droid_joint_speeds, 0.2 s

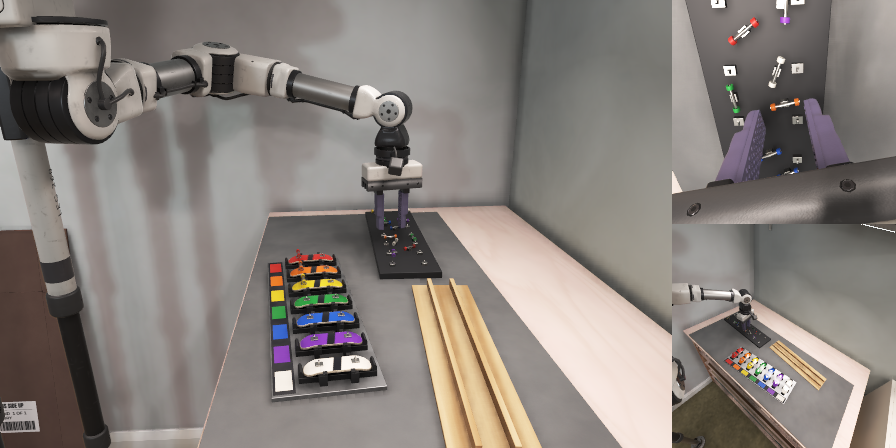R joints -66 97 103 94 84 77 60, 746 187 58, 0 0 -100, -100 -6 0, 34. Torso joints 608. Base. Camera 500 -749 375, 13 94 -31, 99 -15 -2

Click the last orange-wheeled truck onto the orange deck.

[0.01, -0.06, 0.07, -0.01, 0.07, -0.07, 0.03, 0.69, 0.000, 0.000, 0.000, 0.00]
